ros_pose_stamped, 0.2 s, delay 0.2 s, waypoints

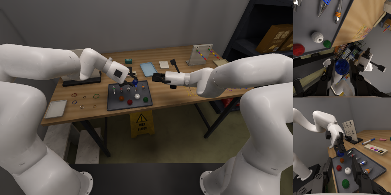R 540 -61 181, 17 98 -3, 92 -17 -34, 47. L 544 79 151, -6 -81 -58, 54 -51 66, 33. Camera -24 0 644, 66 0 -75, -1 -100 0
right_pose: {position: {x: 0.5403, y: -0.0613, z: 0.1812}, orientation: {x: -0.622, y: -0.359, z: -0.447, w: 0.533}}
right_gripper: {position: 0.0473}
left_pose: {position: {x: 0.5444, y: 0.0789, z: 0.1510}, orientation: {x: 0.855, y: 0.239, z: -0.157, w: 0.432}}
left_gripper: {position: 0.0328}

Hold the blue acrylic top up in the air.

right_pose: {position: {x: 0.5411, y: -0.0466, z: 0.1800}, orientation: {x: -0.622, y: -0.359, z: -0.448, w: 0.533}}
left_pose: {position: {x: 0.5528, y: 0.0215, z: 0.1769}, orientation: {x: 0.712, y: 0.115, z: -0.142, w: 0.678}}
left_gripper: {position: 0.0000}
